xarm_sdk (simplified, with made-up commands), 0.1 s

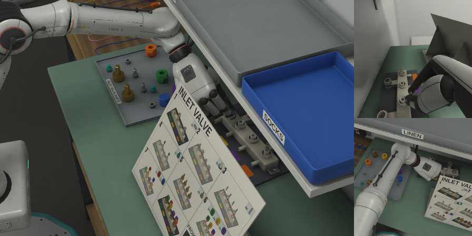R 771 -36 100, 57 -12 -81, -17 -98 3, 0, tips 22 52 177, 23 78 178, 9 64 89, -14 60 79, -31 59 72. Base. Camera 407 -1131 1130, 14 72 -68, 98 -22 -3
arm.set_servo_cartesian([770.5, -35.8, 99.9, 178.2, -35.7, -9.0])
arm.set_gripper_position(0)
arm.move_thumb(21.7, 52.2, 176.6)
arm.move_index(22.9, 78.2, 178.5)
arm.move_middle(9.5, 64.2, 88.8)
arm.move_ring(-14.0, 60.3, 79.5)
arm.move_little(-31.1, 59.4, 72.0)
base.move(0.0, 0.0, 0.0)

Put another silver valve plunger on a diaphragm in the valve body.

arm.set_servo_cartesian([799.6, -78.3, 97.2, 177.9, -35.6, -9.0])
arm.move_thumb(23.3, 62.2, 173.6)
arm.move_index(25.0, 67.5, 174.4)
arm.move_middle(9.4, 63.5, 88.9)
arm.move_ring(-14.2, 60.4, 79.4)
arm.move_little(-30.4, 59.0, 72.4)
base.move(-0.1, 0.2, 0.0)
